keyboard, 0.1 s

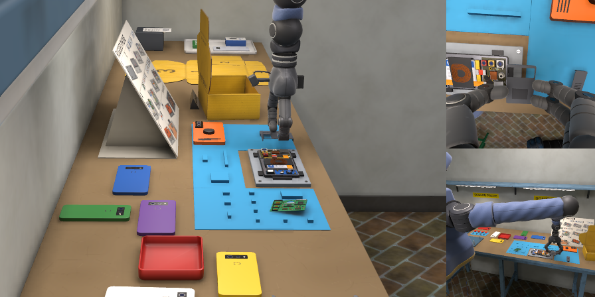R 159 577 1761, 0 100 -1, -4 1 100, 40, tips 0 -33 159, 15 30 160, -15 30 160. Base. Camera 622, 1 33 94, 100 -3 0

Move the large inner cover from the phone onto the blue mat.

> d2 f4 w16 x14
